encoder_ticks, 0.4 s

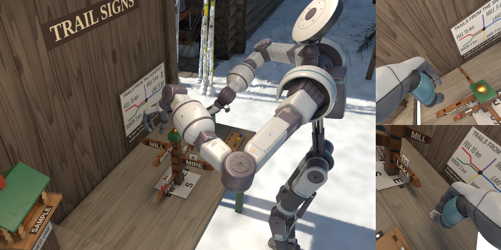R joints 84 43 -105 119 29 -58 73, 570 -41 152, 1 -1 -100, 92 40 0, 0, tips 22 46 153, 29 67 154, 6 66 154. L joints 53 73 -32 117 62 -76 36, 630 419 428, 1 0 -100, -100 -1 -1, 26, tips 21 -35 153, 30 -81 155, 5 -81 155. Torso joints 553. Base. Camera -112 1559 1347, 38 -74 -56, -90 -43 -3
3004,2541,856,3403,2375,1388,2875,0,22,46,153,29,67,154,6,66,154,2654,2873,1687,3376,2749,1180,2460,26,21,-35,153,30,-81,155,5,-81,155,553,0,0,2048

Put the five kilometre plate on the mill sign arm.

3107,2448,839,3291,2577,1531,2641,0,25,72,143,29,50,147,7,56,150,2653,2874,1687,3376,2750,1182,2460,26,21,-35,153,30,-81,155,5,-82,155,553,0,0,2048
